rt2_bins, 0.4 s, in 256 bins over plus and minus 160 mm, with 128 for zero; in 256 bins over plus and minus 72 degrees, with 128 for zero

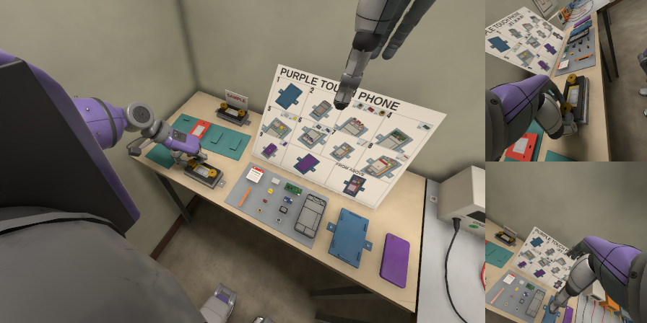R 355 32 458, 0 0 -100, 100 0 0, 96, tips 15 -12 123, 21 106 124, 4 106 125, -13 107 122. L 332 363 34, 1 0 -100, -53 85 0, 11, tips 21 -29 107, 17 -65 109, 6 -45 63, -10 -43 56. Base. Head 30 56. Camera 93 36 599, 48 28 -83, 50 -87 0

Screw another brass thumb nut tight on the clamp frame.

0 128 128 128 128 128 128 0 128 128 128 128 128 128 128 128 128 128 128 128 128 128 128 127 128 107 255 128 128 128 128 128 128 128 128 128 128 128 128 128 128 128 128 128
